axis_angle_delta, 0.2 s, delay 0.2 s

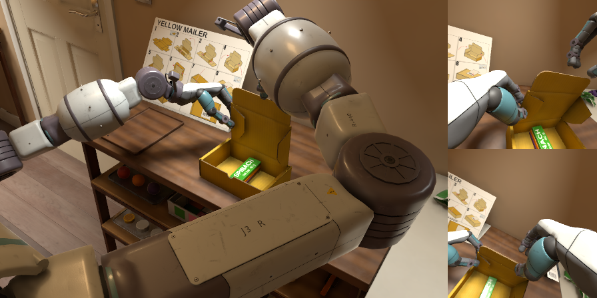R 893 -51 1123, 5 8 -100, 100 -5 5, 31, tips 21 32 153, 30 83 154, 6 83 154. L 899 69 976, 5 -76 -65, -99 2 -10, 0, tips 20 -49 152, 30 -69 154, 6 -69 153. Base. Camera 56 -507 1624, 66 47 -59, 59 -81 1

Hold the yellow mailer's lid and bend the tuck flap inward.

right position: 0.0 -0.1 -1.5; gripper: 3.1; thumb: 0.0 0.0 0.0; index: 0.0 0.0 0.0; middle: 0.0 0.0 0.0
left position: 0.0 0.0 0.0; rotation: 0.01 -0.58 -0.82 0.1; gripper: 0.0; thumb: -0.1 -1.4 -0.5; index: -0.1 1.1 -0.4; middle: 0.1 0.4 -0.1
base: 0.0 0.0 0.0
